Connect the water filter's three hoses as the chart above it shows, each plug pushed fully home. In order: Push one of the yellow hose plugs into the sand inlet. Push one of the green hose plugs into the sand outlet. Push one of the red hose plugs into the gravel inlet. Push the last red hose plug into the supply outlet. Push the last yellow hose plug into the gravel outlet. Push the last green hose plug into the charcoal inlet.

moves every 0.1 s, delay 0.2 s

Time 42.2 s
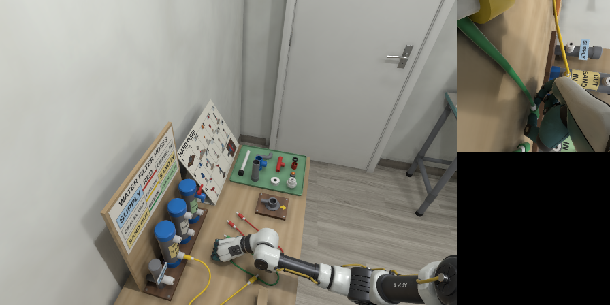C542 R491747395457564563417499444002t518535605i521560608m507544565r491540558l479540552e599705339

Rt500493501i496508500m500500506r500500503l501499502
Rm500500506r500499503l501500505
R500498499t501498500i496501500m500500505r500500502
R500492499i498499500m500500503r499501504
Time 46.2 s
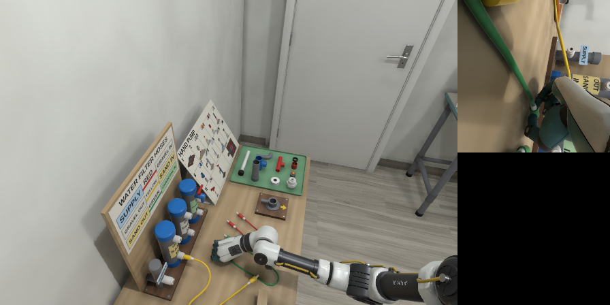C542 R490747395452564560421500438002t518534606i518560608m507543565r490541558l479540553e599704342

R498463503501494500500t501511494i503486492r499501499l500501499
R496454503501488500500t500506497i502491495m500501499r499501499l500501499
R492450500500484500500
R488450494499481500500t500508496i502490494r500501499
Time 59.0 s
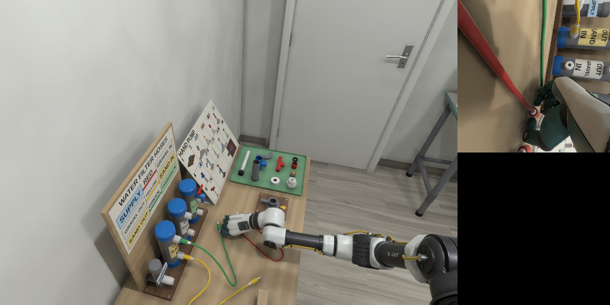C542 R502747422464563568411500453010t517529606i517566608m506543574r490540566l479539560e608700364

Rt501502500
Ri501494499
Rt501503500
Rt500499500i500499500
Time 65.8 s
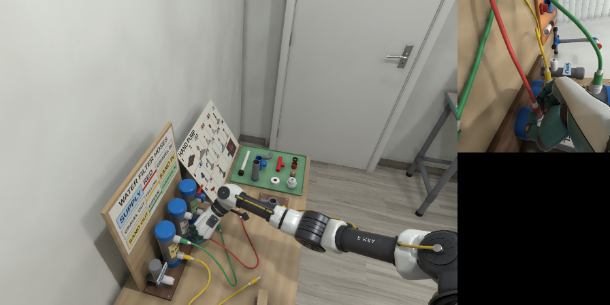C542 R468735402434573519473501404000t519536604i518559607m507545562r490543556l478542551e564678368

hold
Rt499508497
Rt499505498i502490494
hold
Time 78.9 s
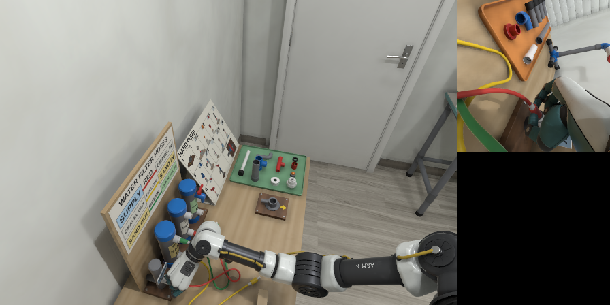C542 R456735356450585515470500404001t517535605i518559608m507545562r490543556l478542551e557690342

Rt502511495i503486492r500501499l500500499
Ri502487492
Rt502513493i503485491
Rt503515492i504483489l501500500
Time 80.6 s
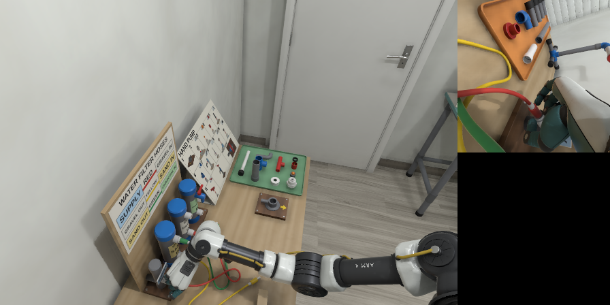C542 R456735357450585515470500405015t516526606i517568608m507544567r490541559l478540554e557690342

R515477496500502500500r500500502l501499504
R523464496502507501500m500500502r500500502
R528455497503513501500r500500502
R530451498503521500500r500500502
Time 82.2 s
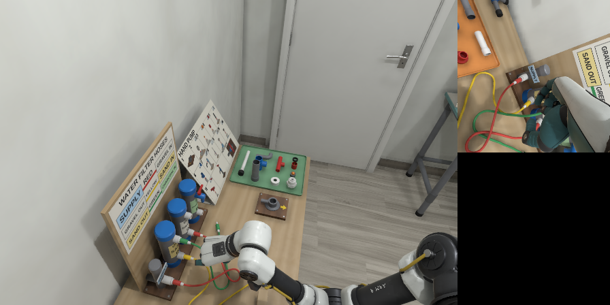C542 R491703360497594534401501490015t517526606i517568607m506544574r490540566l479539559e573704322

R520507503496532496500
R520510503498532496500
R520512503500532495500
R520514502502531495500
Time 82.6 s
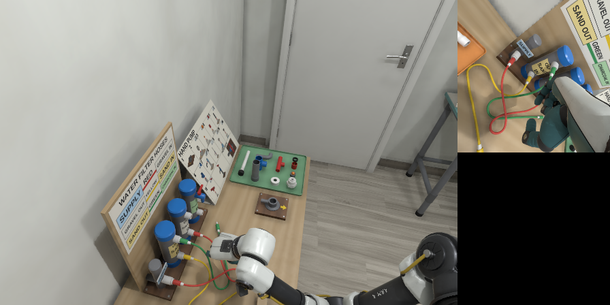C542 R500706361514596524406505534015t517526606i517568607m506544574r490540566l479539559e573704317

R520516502504530494500
R520520502507529492500
R519524502510527489500
R517529502512524485500
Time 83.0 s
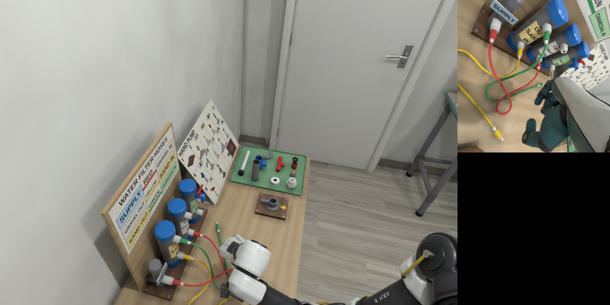C542 R509712363529594515431510571015t517526606i517568607m506544574r490540566l479539559e574704313

R516533502513521483500
R514532502513518483500
R513529501512515483500
R510521500508511487500
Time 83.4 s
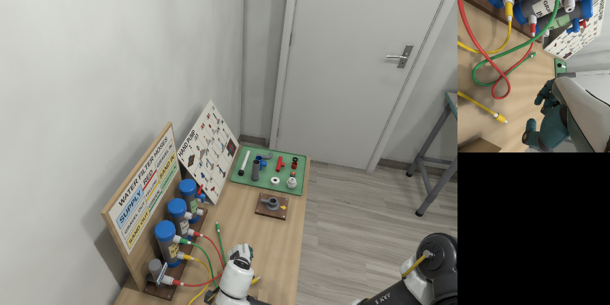C542 R516723364551584516461507592015t517526606i517568607m506544574r490540566l479539559e573704312

R507514500505507491500
R504506500503504495500
R502501500501501498500
R501499499
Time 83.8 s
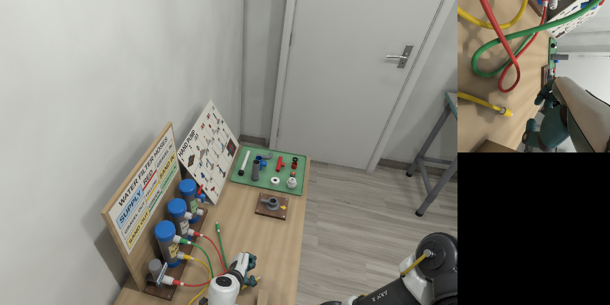C542 R521733365569571515478500598015t517526606i517568607m506544574r490540566l479539559e570703314

hold
hold
hold
R502509497500503500500
R504520495500505500500
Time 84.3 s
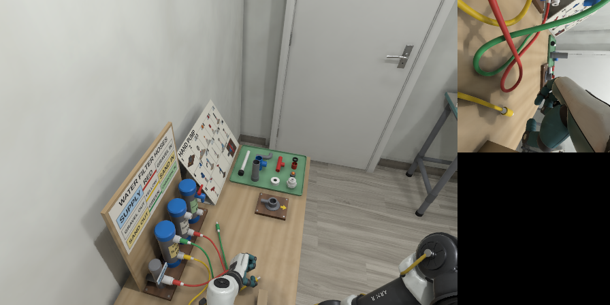C542 R522733365570569515479500598015t517526606i517568607m506544574r490540566l479539559e570702315

R505527494500506500500
R504527494500505501500
R503522496500504501500
R502516498t500505500i500495500
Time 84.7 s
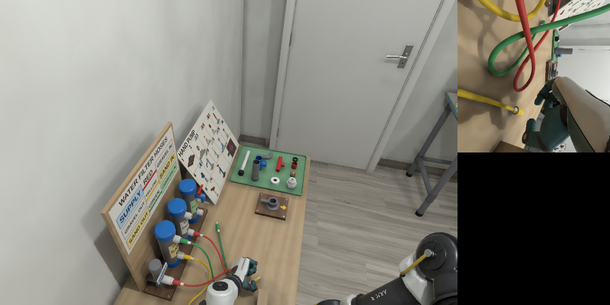C542 R523740363571569511484500599015t517526606i517568607m506544574r490540566l479539559e569702315

R501508499
Ri501495500
Rt501502500i501495500
hold
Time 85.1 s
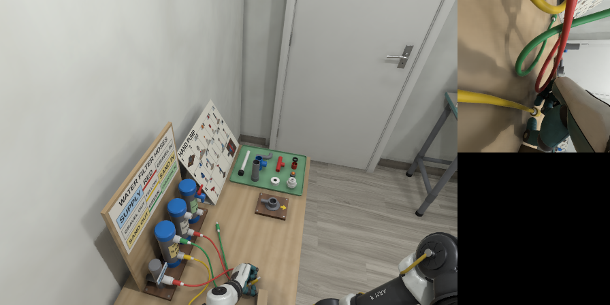C542 R523748363571570509488499599010t517529606i517566608m506544574r490540566l479539559e569702315

Rt501502500i501495500
Rt501503500i501495500
hold
Rt501500499i501497499
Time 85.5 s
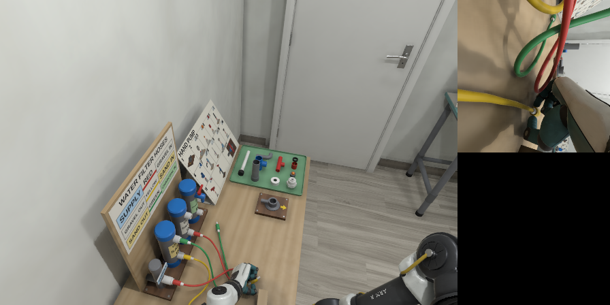C542 R523747363571570509488499599007t517531606i518563608m507543574r490540566l479539559e569702315

Rt501506497i501492496m500500497r500500498l500500498
Rt502512494i503487493r500500497
Rt502513494i503487493m500500497l501500497
Rt501513494i502486493m500500497r500500497
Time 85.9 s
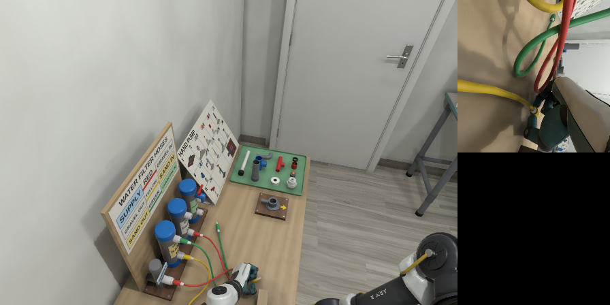C542 R523748363571570509488499599004t517533605i518561607m507543574r490540565l479539559e569702315

Rm500500497r500500497l501501497
R501501498m500500497
Rm500500497r500500497l500500498
Ri503485492m500500497l500500498
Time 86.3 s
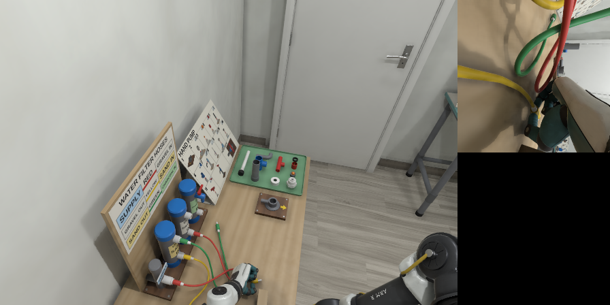C542 R523748362571570509488499599002t518535605i518561607m507544569r490540562l479539556e569702315

Rm500500497r500501497l500500498
hold
Rm500501497l500501498
hold
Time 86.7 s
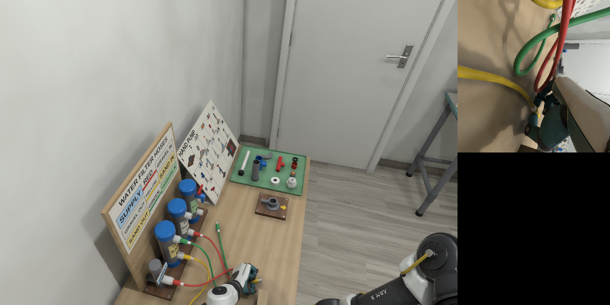C542 R523747363571570509488499599001t518535605i519561608m507544565r490541558l479540553e569702315

Rr499501499l500501499
hold
hold
R500494500t501511494r500501499l500501500
R500483504
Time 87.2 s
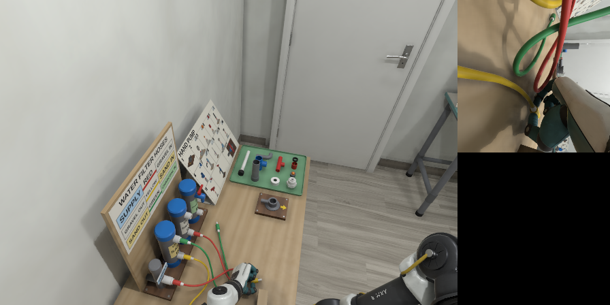C542 R524747363571570509488499599002t518535605i520561608m507545563r490542557l478541551e569702315

R499473509497496502500t501511495r500501499
R498470512494492506500t501506497i500491494m500501499r500501499
R498474513489486510500t501504499i500493496
R497479512485482513500t501506498i500491495
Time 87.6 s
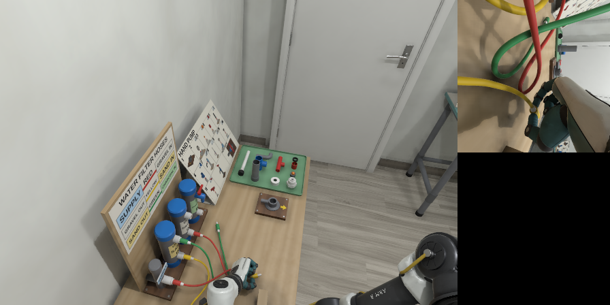C542 R523741365569572509484502599002t518535605i520560608m507545563r490543556l478542551e570703316

R495483511484478513500t501508496i501490494
R493484510485476511500t501510495i502489493m500500501
R493485510487475509500t501512494i502488492
R493486509490473507500t501513493i503487491
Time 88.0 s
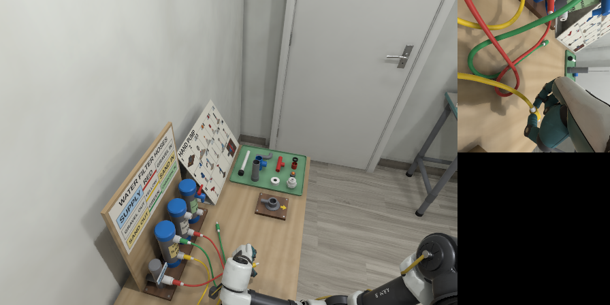C542 R520734370554584510458517589003t518534606i518559608m507546562r490543556l478542551e577706319

R492487508493472505500
R491486508494470504500t501515493i503485491
R491486508496469504500
R492488508498469503500
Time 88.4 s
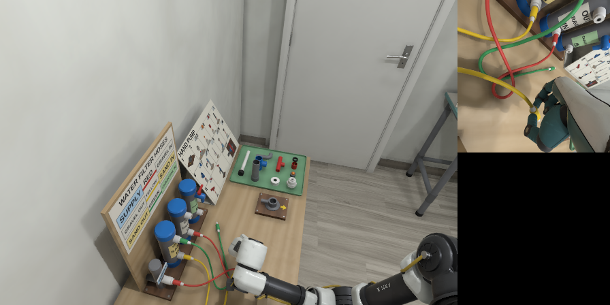C542 R516729375541590516426523563003t518534605i519560608m507546563r490543556l478542551e583708326

R491488507500469503500
R490487508501468502500
R490487508502468502500
R491488508503468502500
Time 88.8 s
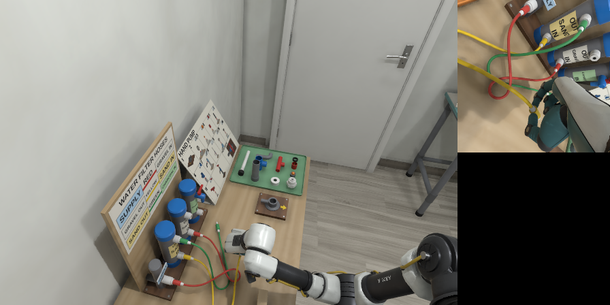C542 R512724379527591530405521524002t518535605i520560608m507546563r490543556l478542551e588708336

R490488508505468502500
R489487508506467502500
R488487509506467502500
R488487509506467503500
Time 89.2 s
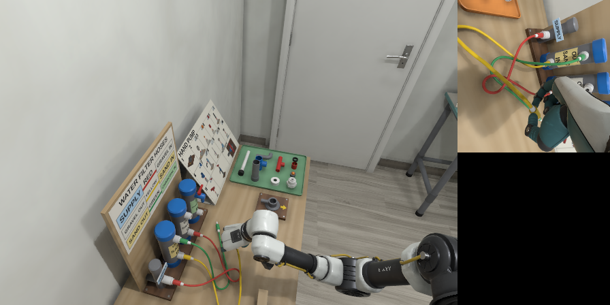C542 R507720383509590544404519480002t517535606i520560608m507546563r490543556l478542551e592706347

R487487510506468504500
R486487511506467505500
R484486513505467506500t503513494i501484490
R483486514504468508500
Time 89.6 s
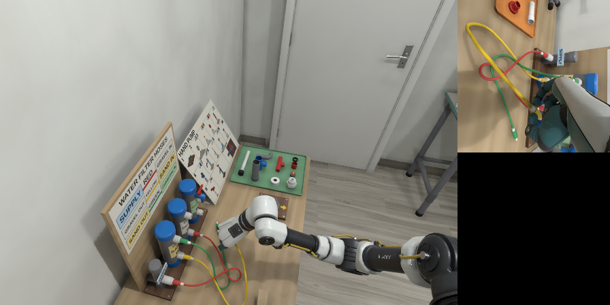C542 R500715387483585550422519441002t517535605i520559608m507546563r490543556l478542551e595700361

R480485515503469512500
R477485517501471515500
R474487517497476518500
R471489517494481520500
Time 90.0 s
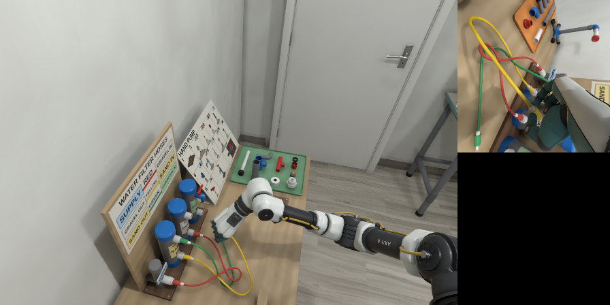C542 R491710393452578540453515413002t519535606i519559608m507546563r490543556l478542551e597691374

R473495514495489516500
R476501510497495509500t501513494i502486491
R485504503499498504500t500508497i501490494m500500499
R494501500t500505498i500492495
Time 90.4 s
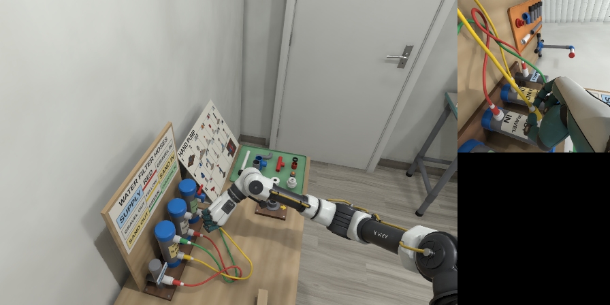C542 R479707399428566522472501404002t519535606i519559608m507546563r490543556l478542551e591683380

hold
hold
Ri501493496
hold
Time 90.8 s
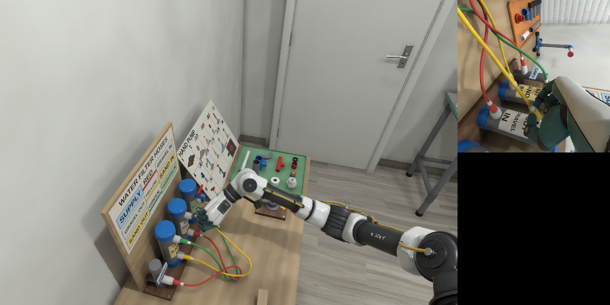C542 R476708399426564521473500404003t519534606i518559608m507546562r490543556l478542551e587684378

hold
R501498498
hold
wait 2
R500497499499499495500
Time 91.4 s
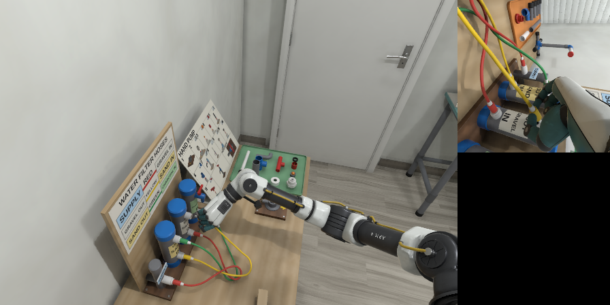C542 R476708399426564521473500404003t519534606i518559608m507546562r490543556l478542551e587684378

R499497499497499489500
R497496500495499484500t500507497i502492495m500500501
R497497500495498481500t500506498
R498496500496498483500t500507497
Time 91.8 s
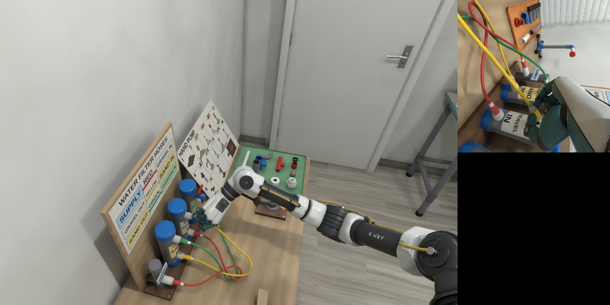C542 R476708399433572518474500403003t519534606i518559608m507546562r490543556l478542551e583683377

R499497499497499487500t500508496i502491494
R498497500498499492500t500507497i501492495
R496497500t500506498i501493496
R494498500
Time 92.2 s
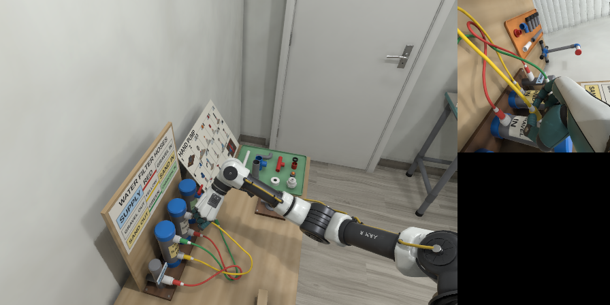C542 R475708400449585513476500403003t519534606i519559608m507546563r490543556l478542551e569677374

R494498501
R496497500
hold
Rt500508497i501491495
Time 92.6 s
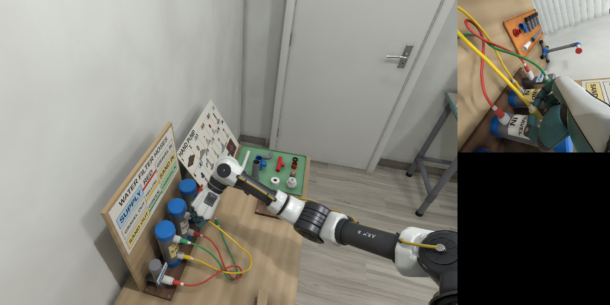C542 R473708400450586512477500403003t519534606i519559608m507546563r490543556l478542551e563673373

Rt500507497i501492495
hold
Rt500508496i502491494
Rt500510495i502489493
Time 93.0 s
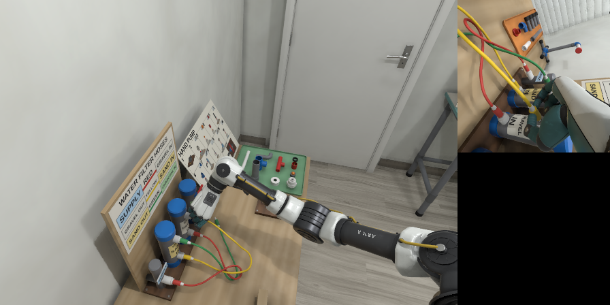C542 R473708400450586512477500403003t519534606i519559608m507546563r490543556l478542551e563673372

R499498499
R497498500t499508497i500492495
R495497500t500509496i501490494
R494497501t500511495i502488493
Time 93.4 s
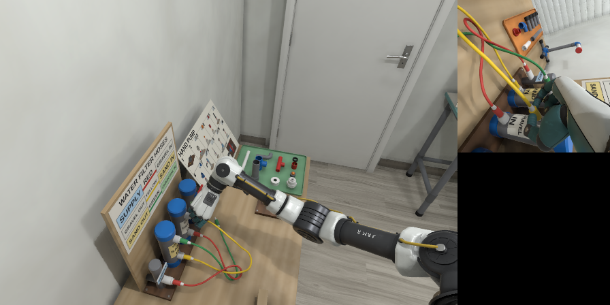C542 R472708400450586512476500403002t519534606i519559607m507546563r490543556l478542551e563673372

R494497501t501513494i503487492
R494497501t500515493i502485491
R492497501t500516492i501483490
R491497501t500517491i502482489
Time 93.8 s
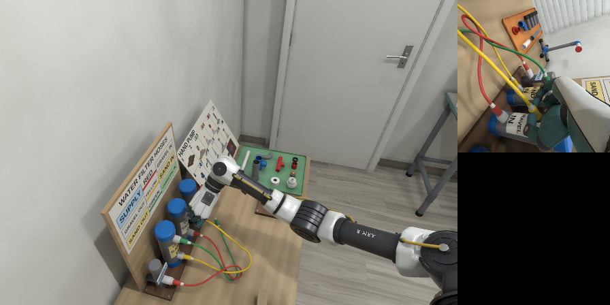C542 R471708401451586512477500403002t520535606i521559607m507546563r490543556l478542551e560670372

hold
hold
R497497500i503482488
R500497499
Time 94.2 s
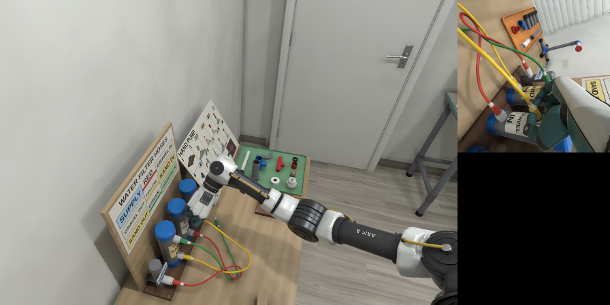C542 R470708401451586512477500403002t520535605i519559607m507546563r490543556l478542551e557668371

R503497498
R505498497
hold
Rt499513494i503485491m500500499
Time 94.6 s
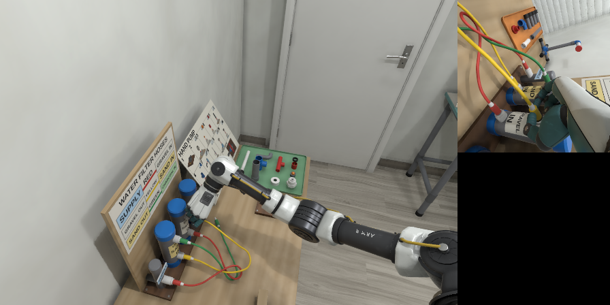C542 R470708401450586512477500403002t520535606i519559608m507546563r490543556l478542551e559670371

hold
Rt500515492i504483489
Rt500517490i504482487
Rt501517490
R500497499m500500501
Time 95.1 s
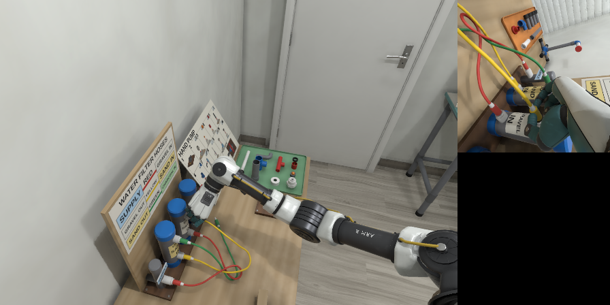C542 R470708401450586512476500403002t518535606i518559608m507546562r490543556l478542551e560671372

R499498499t500509495i502490494
Rt499500500i499500500m500500499
Rt500498500i499502500m500500499
Rt500496500i499504500
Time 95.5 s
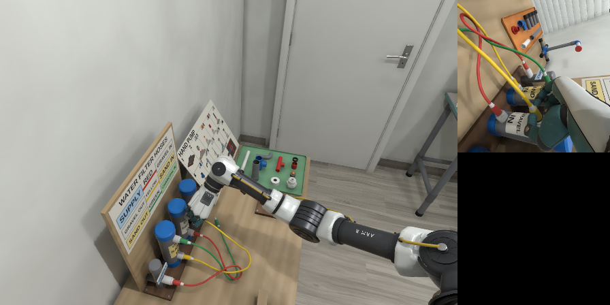C542 R470708401450586512476500403002t519535606i519559608m507546563r490543556l478542551e559670371

Rt499493501i499508500m500499503r500499502l500499501
Rt499491502i499508500m500499506r500496503l500500503
Rt499496500i500504499r500499505l500499503
Rm500500506r500499504l501498506
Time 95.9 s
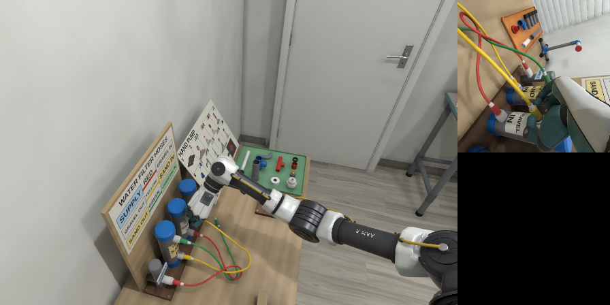C542 R470708401450586512476500403009t518530606i518563608m507545562r490543556l478542551e559670371

R505493498m500500506r500500507
R510485497r500499505l500500503
R516476495i500500501m500499504r500500504l500500502
R521468493
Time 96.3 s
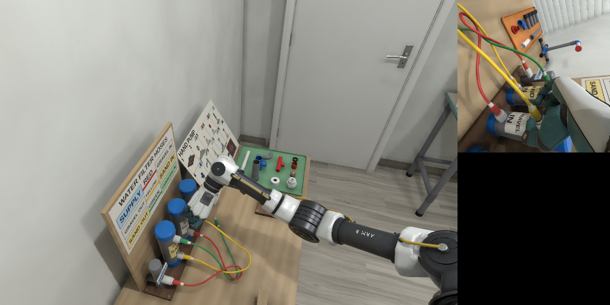C542 R470707401450586512477500403014t518526606i518568607m507544570r490540562l478539557e560670371

R521468492
R518473493
R511483495l501500501
R505491498500500500500
